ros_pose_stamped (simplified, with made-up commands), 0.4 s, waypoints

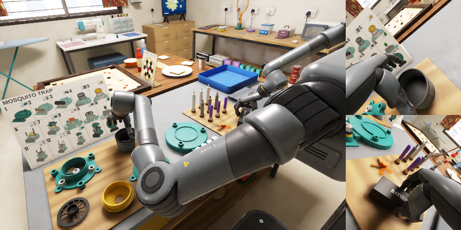R 417 -187 50, 0 1 -100, 89 46 0, 44, tips 17 16 124, 26 77 125, 6 77 125, -13 40 67. L 635 375 98, -1 0 -100, -100 0 1, 96, tips 17 27 115, 31 -119 115, 6 -121 116, -19 -120 113. Base. Camera -22 574 598, 68 -48 -55, -60 -80 -4
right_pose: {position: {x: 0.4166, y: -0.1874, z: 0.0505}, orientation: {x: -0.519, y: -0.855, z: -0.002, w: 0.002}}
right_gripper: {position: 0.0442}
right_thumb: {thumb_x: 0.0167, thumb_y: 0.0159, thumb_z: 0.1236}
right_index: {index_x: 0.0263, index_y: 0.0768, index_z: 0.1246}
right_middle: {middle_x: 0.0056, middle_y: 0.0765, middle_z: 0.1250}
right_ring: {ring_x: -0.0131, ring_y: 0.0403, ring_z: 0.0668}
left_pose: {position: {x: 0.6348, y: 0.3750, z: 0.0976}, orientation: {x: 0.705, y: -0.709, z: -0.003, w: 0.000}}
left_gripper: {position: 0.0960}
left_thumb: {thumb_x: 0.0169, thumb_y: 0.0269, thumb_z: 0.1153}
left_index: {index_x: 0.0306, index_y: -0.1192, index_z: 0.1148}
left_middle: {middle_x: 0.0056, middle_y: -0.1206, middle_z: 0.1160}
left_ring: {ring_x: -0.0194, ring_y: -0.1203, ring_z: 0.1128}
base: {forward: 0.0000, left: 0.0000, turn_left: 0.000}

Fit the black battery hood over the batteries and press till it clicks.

right_pose: {position: {x: 0.4164, y: -0.1873, z: 0.0461}, orientation: {x: -0.519, y: -0.855, z: -0.002, w: 0.002}}
right_gripper: {position: 0.0259}
right_thumb: {thumb_x: 0.0174, thumb_y: 0.0243, thumb_z: 0.1224}
right_index: {index_x: 0.0260, index_y: 0.0712, index_z: 0.1240}
right_middle: {middle_x: 0.0056, middle_y: 0.0699, middle_z: 0.1233}
right_ring: {ring_x: -0.0131, ring_y: 0.0403, ring_z: 0.0648}
left_pose: {position: {x: 0.6347, y: 0.3751, z: 0.0976}, orientation: {x: 0.705, y: -0.709, z: -0.003, w: 0.000}}
left_thumb: {thumb_x: 0.0170, thumb_y: 0.0272, thumb_z: 0.1145}
left_index: {index_x: 0.0305, index_y: -0.1196, index_z: 0.1148}
left_middle: {middle_x: 0.0056, middle_y: -0.1207, middle_z: 0.1163}
left_ring: {ring_x: -0.0194, ring_y: -0.1203, ring_z: 0.1133}
